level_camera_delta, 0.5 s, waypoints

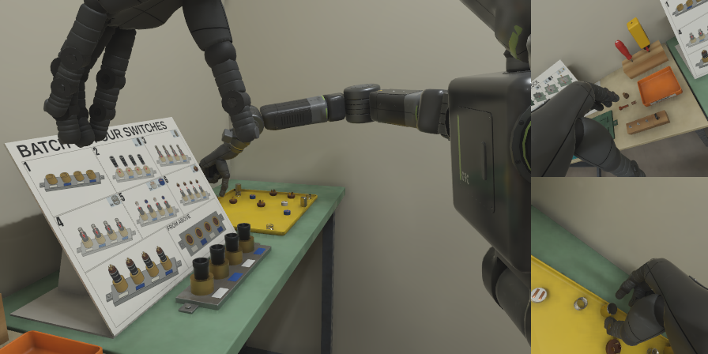R -146 300 1151, 0 100 0, -94 0 35, 17, tips 15 25 124, 15 69 125, 6 43 74, -10 40 66, -22 39 60. L -73 32 315, 0 100 0, 99 0 -13, 96, tips 15 12 123, 21 -106 124, 4 -106 125, -13 -107 122, -28 -104 102. Base. Camera 343, 0 22 98, 100 2 0

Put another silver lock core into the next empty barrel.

R500511500500500500501t500501500i500500500m500501500r500500500l500500499 L500500500 B500500500
